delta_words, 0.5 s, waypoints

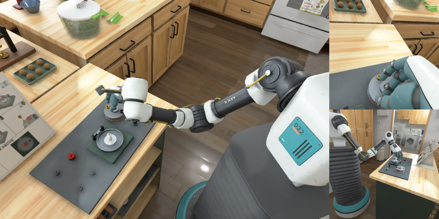R -171 668 548, -32 94 -11, -33 0 94, 10, tips 15 41 125, 24 82 125, 7 51 126, -10 40 66, -22 39 60. Camera 798, 4 77 63, 100 -6 0

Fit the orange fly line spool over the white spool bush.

R away 1 tipaway 0 close 5t499500500i500490500m500499499r500500501l501500499
